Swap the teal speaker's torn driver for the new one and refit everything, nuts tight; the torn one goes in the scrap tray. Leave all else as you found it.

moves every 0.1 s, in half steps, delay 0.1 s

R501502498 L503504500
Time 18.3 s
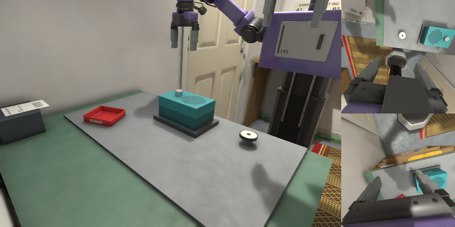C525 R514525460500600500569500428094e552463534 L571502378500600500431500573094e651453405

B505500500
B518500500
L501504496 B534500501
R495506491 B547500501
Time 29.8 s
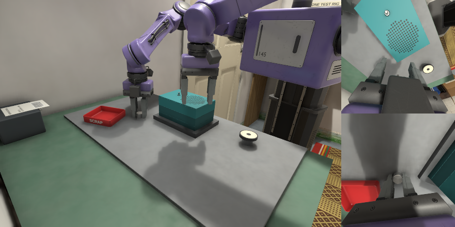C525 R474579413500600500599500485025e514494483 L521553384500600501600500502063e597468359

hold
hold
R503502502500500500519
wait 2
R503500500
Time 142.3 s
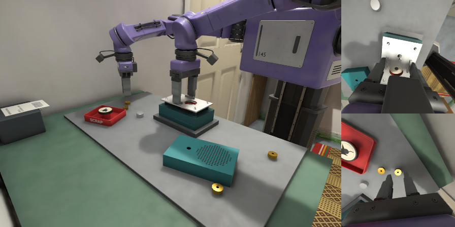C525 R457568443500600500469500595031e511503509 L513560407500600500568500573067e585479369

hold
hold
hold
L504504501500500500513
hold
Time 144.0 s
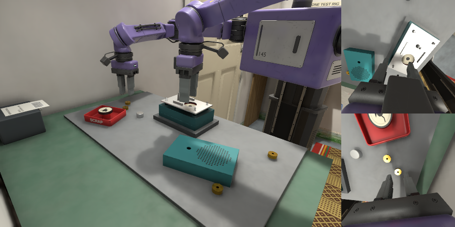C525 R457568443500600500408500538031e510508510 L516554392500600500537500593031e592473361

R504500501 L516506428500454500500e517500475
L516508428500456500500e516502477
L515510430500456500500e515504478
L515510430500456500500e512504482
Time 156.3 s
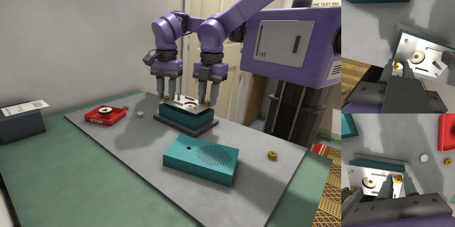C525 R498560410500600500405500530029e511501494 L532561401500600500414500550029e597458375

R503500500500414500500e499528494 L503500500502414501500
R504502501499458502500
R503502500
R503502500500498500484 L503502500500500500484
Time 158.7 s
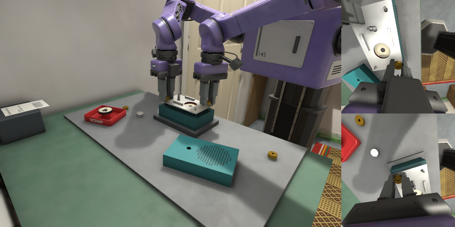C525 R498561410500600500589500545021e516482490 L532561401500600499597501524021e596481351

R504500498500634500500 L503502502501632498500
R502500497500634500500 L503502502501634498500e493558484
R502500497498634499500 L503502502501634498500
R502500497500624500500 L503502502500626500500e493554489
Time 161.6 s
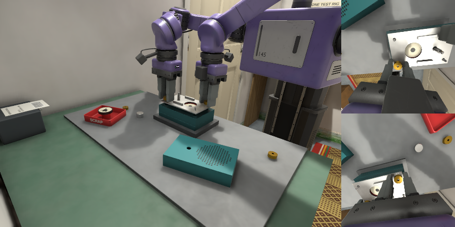C525 R498561410500600500425500566029e511498494 L532561401500600500442500581029e597461369

R503502500499368502500e498540493 L503502500500368500500e497478559
R503502500499376502500 L503500500500376500500
R502502501500414500500 L504500501500414500500
R502500501502458501500 L503500500499458502500
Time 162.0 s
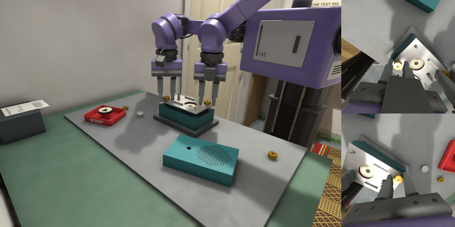C525 R499561410500600500402500482029e510505494 L532561401500600500400500504029e598455382

hold
R504500498500498500484 L503502500502500501484
hold
hold
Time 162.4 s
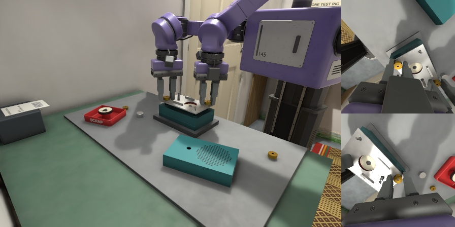C525 R499560410500600500404500471027e510505494 L532561401500600500400500493022e598454383

L503502500500500500500
R503502500500508500500 L503502500500508500500
R503502500500548500500e501500493 L503502500500546500500
R503502500500592500500 L503502500500590500500e490528448
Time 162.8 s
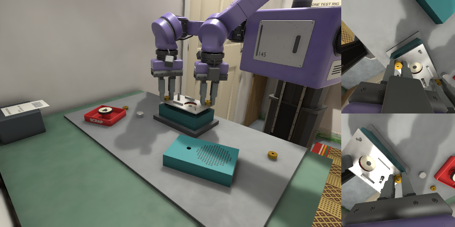C525 R499560410500600500402500480021e510505494 L532561401500600500400500502021e598455382

R503502500500622500500 L503502500500622500500
R503502500500630500500 L503502500500632500500e491544428
R503502500500632500500 L502502501500634500500
R503502500500632500500 L502502501500632500500e488550434
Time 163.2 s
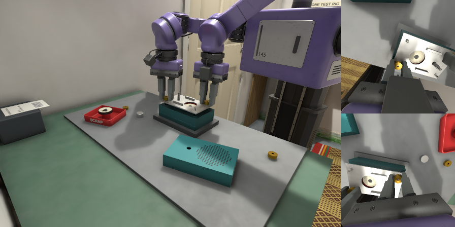C525 R498560410500600500411500546021e511501494 L532561401499600500424500565021e597458374

R503502500500632500500 L502502501501632498500
R503502500500632500500e506472487 L502502501501632498500e491558441
R503502500500634500500 L502502501501632498500
R503502500500634500500e507472485 L502502501500632500500e490560451
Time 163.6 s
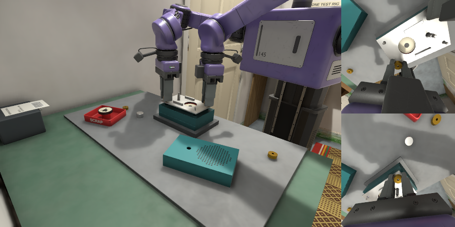C525 R498561410500600500474500597021e512494493 L532561401500600500497500600021e597466363

R503502500500634500500 L502502501500632500500
R504502498500632500500e509474482 L502502501500632500500
R504502498500632500500 L502502501500632500500
R504502498498632499500 L502502501500634500500e495558468
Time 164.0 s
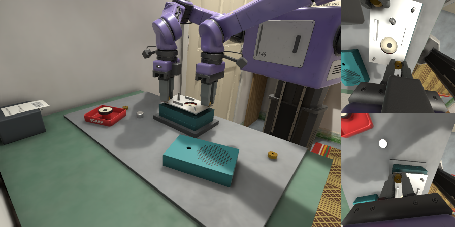C525 R498561410500600500563500578021e514486491 L532561401500600499579501561021e596477353

R504502498498634499500 L502502501501634498500
R504502498498634499500e516470477 L503502502501634498500e493562474
R504502498500632500500 L503502502501632498500
R504502498500632500500e518472474 L503502502501632498500e494558482
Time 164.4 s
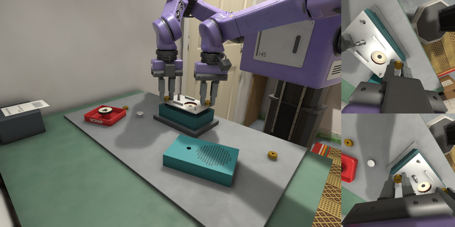C525 R499561410500600500599500515021e516480490 L532561401500600499600500492021e596484350

R502502497500632500500 L503502502501632498500
R502502497500626500500 L503502502500626500500e494556488
R501502498500586500500 L503502502500586500500
R501502498500542500500 L503502502500542500500
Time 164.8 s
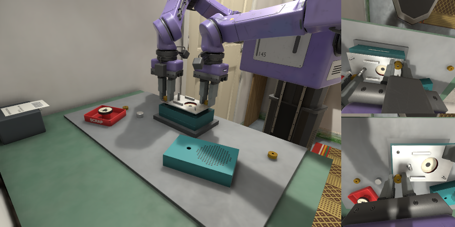C525 R499561410500600500576500435021e521472485 L532561401499600499560500420021e595494346

hold
hold
L503502502501500498500
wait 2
R501502498498498499510 L503502502500498500510
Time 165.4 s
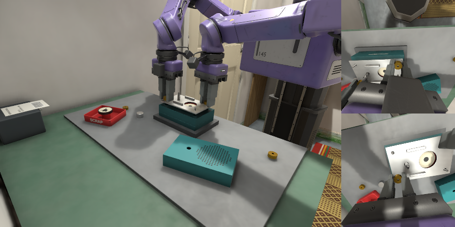C525 R499561410500600501573500431021e522472485 L532561401500600500555500417021e595495346

R501502498498490499508 L503502502500490500508
R501502498498450499500 L503502502500452500500
R503500500499408502500e477538512 L503500500501408498500e497472510
R504500501499378502500 L503500500500378500500
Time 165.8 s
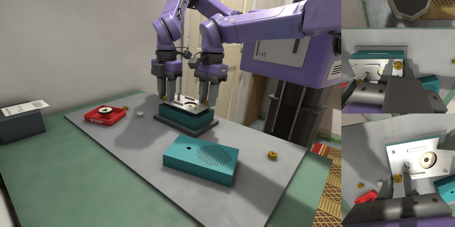C525 R498561410501600500579500438029e521472485 L532561401500600500563500422029e595494346

R503500502499370502500 L503500502502368501500e496462517
R503502502500368500500 L502500501500368500500
R502502501500368500500e480550509 L503500500500368500500e499460520
R503502500502368501500 L502500497500368500500
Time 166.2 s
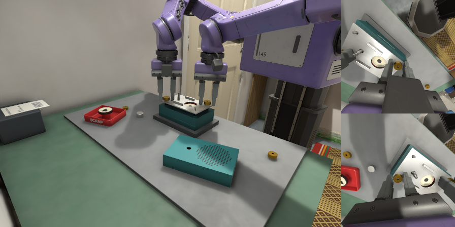C525 R499561410500600500599500512029e517479489 L532561402500600500599500490029e595485349

R502500501500368503500e482548506 L503502500500368500500e500460526
R503500500499366502500 L502500501502368501500
R502500501500366500500 L503500502500368500500e498460532
R502502501500368500500 L503500500500368500500
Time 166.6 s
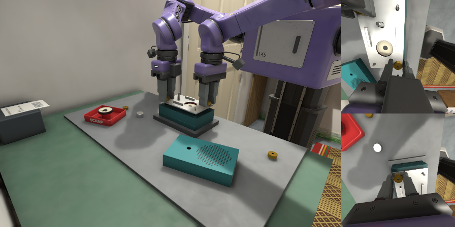C525 R498561410500600500548500588029e513488492 L532561401500600500567500574029e596474355

R503502502500368500500e489544501 L503502500500368500500e497462539
R503502502499368502500 L503502500500368500500
R504502501499368502500e493544499 L504500501500368500500e498464544
R503500500499368502500 L502500501500368500500
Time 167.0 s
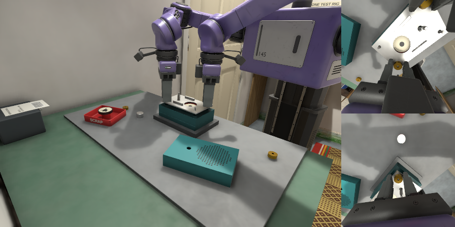C525 R499561410500600500478500597029e512493493 L532561401500600500500500600029e596468361

R503500500500368500500e495542496 L503500500502368501500
R503500500500368500500 L503500500502368501500
R502502501500368500500e497542495 L503500500500368500500e498474557
R502502501499368502500 L503500500500368500500
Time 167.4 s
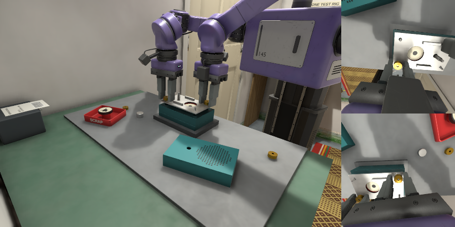C525 R499561410500600500413500549029e511500494 L532561401500600500426500567029e597460371

R502502501499374502500 L502502501500376500500e495484555
R503500500500414500500 L503502500499414502500
R503500500502458501500 L503502500500458500500
hold
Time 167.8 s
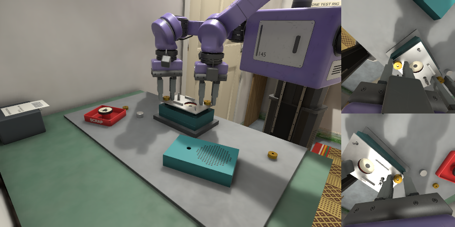C525 R498561410500600500403500476029e510505494 L532561401500600500400500498029e598455382

R503502500500498500484 L503500500500500500484
hold
hold
hold
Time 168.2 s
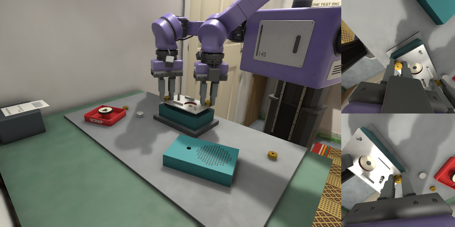C525 R499561410500600500404500471021e510505494 L532561401500600500400500493021e598455382

R503500500500508500500 L503500500500508500500
R503500500500548500500e501500493 L503500500500546500500
R503502500500592500500 L503500500500590500490e491526447
R503502500500622500500 L503500500500622500500
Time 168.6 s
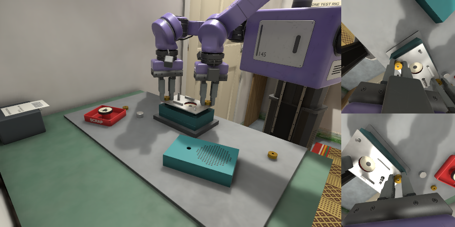C525 R499561410500600500402500479021e510505494 L532561401500600500400500502021e598455381

R503500500500630500500 L503500500500632500500
R503502500500632500500 L503500500500632500500e490548433
R503502500500634500500 L502500501501632498500
R503500500500634500500e506470489 L502500501501632498500
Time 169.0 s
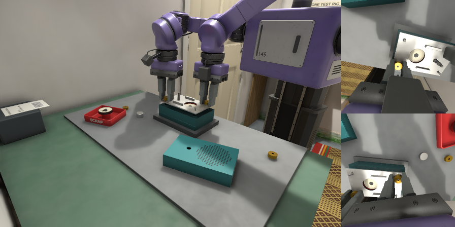C525 R498561410500600500416500555021e511499494 L532561401499600500431500573021e597460370

R504500501500634500500 L502500501500632500500
R504500501500632500500e506474487 L502500501500632500500e492556450
R504500501498632499500 L502500501500632500500
R504500498498632499500 L502500501500632500500e492560455
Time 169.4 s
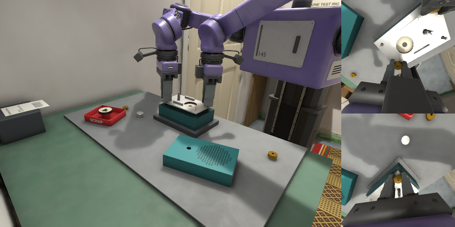C525 R498561410500600500485500599021e512493493 L532561401500600500508500600021e596468360

R504500498500632500500 L502500501500632500500
R504500498500632500500e511470480 L502500501500632500500e493558467
R504500498500634500490 L502500501500634500500
R504500498500634500500e513472480 L502500501500634500500e493558474
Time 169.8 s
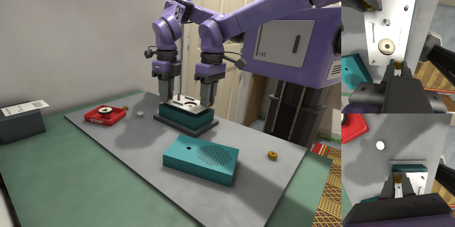C525 R498561410500600500563500578021e514486491 L532561401500600499579500561021e596477353

R504500498498634499500 L502500501500632500500
R504500498498632499500 L502500501500632500500e496556479
R504500498500632500500 L503500502500632500500
R504500498500632500500e520470472 L503500502501634498500e496556486
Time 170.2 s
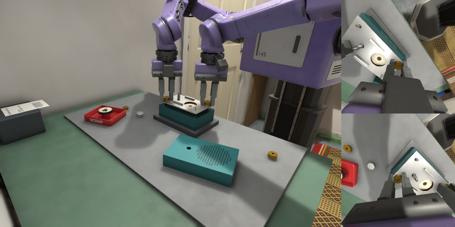C525 R499561410500600500600500494021e518477488 L532561401499600499596500472021e595489347

R502500497500626500500 L503500502501626498500
R502500497500586500500 L503500502500586500500
R501500498499542502500 L503500502500542500500
hold
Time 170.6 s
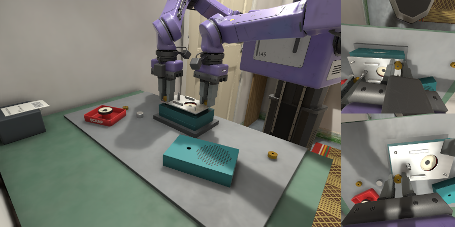C525 R499561410500600500574500433021e521472485 L532561401499600500558500418021e595494346

hold
hold
R501500498499498502510 L503500502500498500510
R501500498500490500508 L503500502500490500508
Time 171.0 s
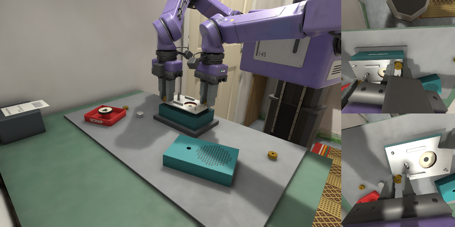C525 R499561410500600500573500431021e521472485 L532561401499600500556500417021e595494346

R501500498500456500500 L503500500500456500500e496496505
R503502500500416500500e478538508 L503502500501418498500
R503502500499390502500 L503502500500390500500
R503502502499380502500 L502500501500382500500
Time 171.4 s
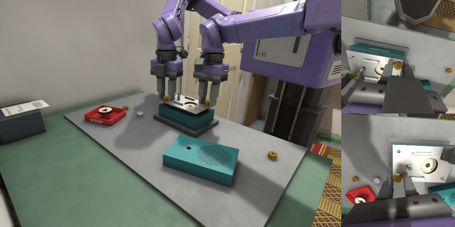C525 R499561410500600500591500458029e520474486 L532561401500600500579500439029e595493346

R503502502500380500500e478544511 L502500501500380500500e498462519
R503500502500380500500 L503500500500380500500
R502500501500380500500e481546508 L503502500500380500500e498468519
R503500500499380502500 L503500500500380500500
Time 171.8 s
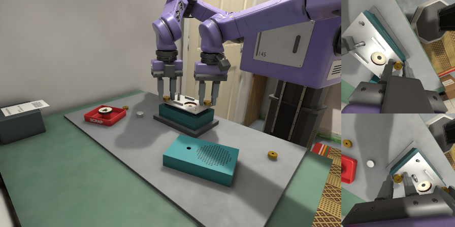C525 R499561410500600500595500532029e516481489 L532561401500600500599500510029e595484349

R503502500499380502500e485544506 L504500501500380500500
R502502501499380502500 L503500500500380500500
R502502501502380501500 L503500500500380500500e498466529
R503500500502380501500 L503500500502380501500
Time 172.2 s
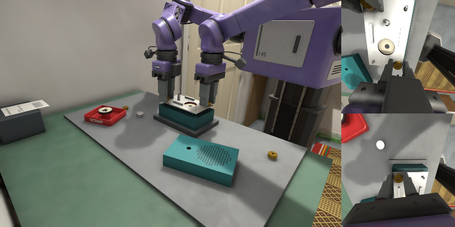C525 R499561410500600500538500593029e513489492 L532561401500600499558500582029e596474355

R503500500500380500500e492540501 L503502500502380501500
R503500500500380500500 L503502500500380500500
R503502502500380500500 L502500501500380500500e496468540
R503502502499380502500 L502500501500380500500
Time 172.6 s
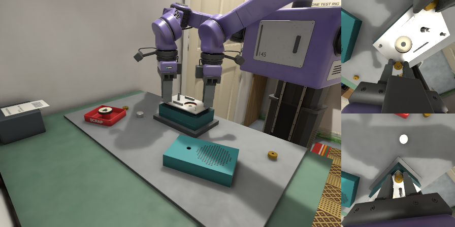C525 R499561410500600500473500596029e512493493 L532561401500600500495500600029e596468360

R503502502499380502500e494540501 L503500500500382500500
R503500500499388502500 L503500500500388500500
R503500500500422500500 L503500500502422501500
hold
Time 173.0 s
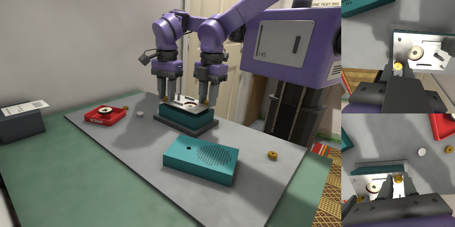C525 R498561410500600500413500550029e511500494 L532561401500600500426500568029e597460371

hold
R503502500500500500484 L503502500500500500484
hold
hold
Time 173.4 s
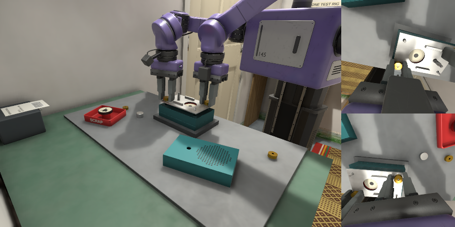C525 R498561410500600500411500546022e511500494 L532561401500600500424500565022e597460371

R504502501500500500500
R504502501500506500500 L503502502500508500500e492514488
R504502501500542500500e502498491 L503502502500542500500e491524473
R504502501500582500500 L503502502500582500500
R504502501500610500500e503480490 L503502502500610500500e490544451
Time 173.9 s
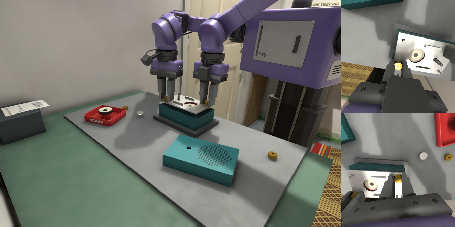C525 R498561410500600500415500553022e511499494 L532561401500600500429500570022e597460370

R504502501500618500500 L503502502500620500500
R504502501500622500500 L503502502500622500500e490552451
R504502501500622500500 L504502501500622500500
R506502499500622500500e507476485 L504502501500622500500e491556457
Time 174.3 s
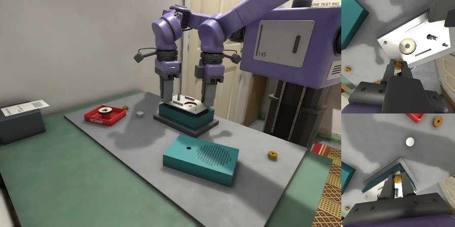C525 R498561410500600500470500595022e512494493 L532561401500600500492500600022e596467361

R506502499498622499500 L503502500500622500500
R506502499498620499500 L503502500500622500500e492556465
R504502498498620499500 L503502500500622500500
R504502498500620500500e511474480 L503502500500622500500e494556472
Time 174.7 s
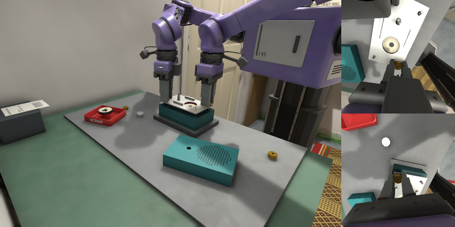C525 R498561410500600500544500590022e513488492 L532561401500600500563500578022e596475354

R504502498500622500500 L503502500500622500500
R504502498500622500500e513476480 L503502500500620500500e493554477
R504502498500622500500 L503502500500622500500
R502502497500622500500 L503502500500622500500e497552482
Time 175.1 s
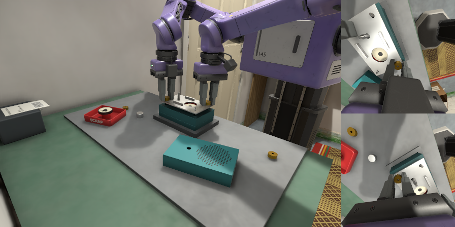C525 R498561410500600500594500535022e516482490 L532561401500600500599500513022e596483350

R503502500500622500500 L503502500500622500500
R503502500500622500500e517474475 L502502501500622500500e496554486
R503500502500616500500 L502502501500616500500
R504500501498582499500 L502502501499580502500
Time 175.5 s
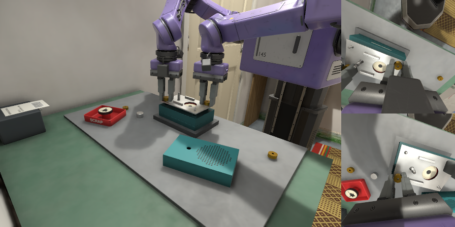C525 R498561410500600500592500462021e519475487 L532561401500600500581500442022e595491347

L502502501500540503500
R503500500500512500500
R504500501500502500500
hold
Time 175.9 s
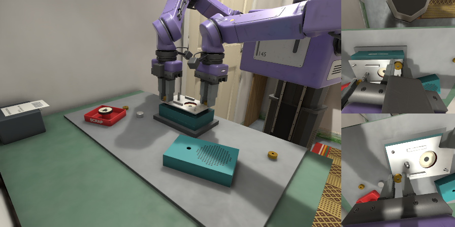C525 R498561410500600500573500431021e521472485 L532561401500600500556500417022e595495346

R504500501500500500510 L502502501500502500510
hold
hold
R503500500
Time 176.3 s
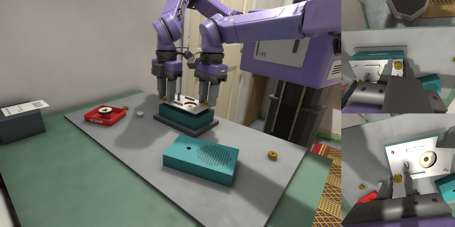C525 R499561410500600500572500431031e521472485 L532561401500600500555500417032e595495346

R503498500 L503498502
R503486500 L503486502
R498470503500496500500 L505470497500496500500
R473458514499484502500 L524454473500484500500e526482480
